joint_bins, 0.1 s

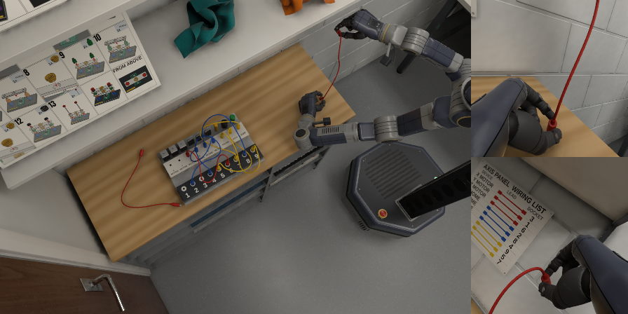R joints -59 52 4 68 -38 -50 29, 528 305 363, 57 30 -77, 67 37 64, 1, tips 15 36 124, 16 59 125, 7 45 63, -10 43 56, -22 42 51. L joints 43 30 21 36 60 -97 -67, 458 342 33, 11 -83 -55, -93 10 -34, 7, tips 15 -31 124, 15 -61 126, 7 -44 68, -10 -40 61, -21 -40 55. Torso joints 638. Base. Camera 17 1034 1444, 27 -17 -95, -52 -86 1

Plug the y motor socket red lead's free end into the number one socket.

128 128 128 128 128 128 128 0 128 128 128 128 128 128 128 128 128 128 128 128 128 128 128 128 128 128 128 128 128 128 33 128 127 128 128 128 128 128 128 128 128 128 128 128 128 128 128 128 128 128
